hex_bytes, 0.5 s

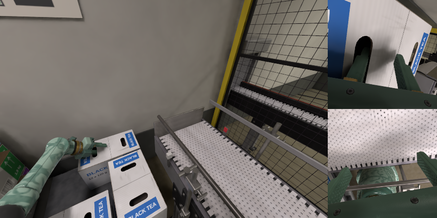R 458 247 -126, -1 100 0, 54 0 -84, 110. L -360 589 477, 53 68 51, 62 -72 31, 41. Base. Head 17 33. Camera 893, 0 55 84, 100 0 0

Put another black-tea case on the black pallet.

8008008008008008000007F681565CAE280D895A5F800800800800800
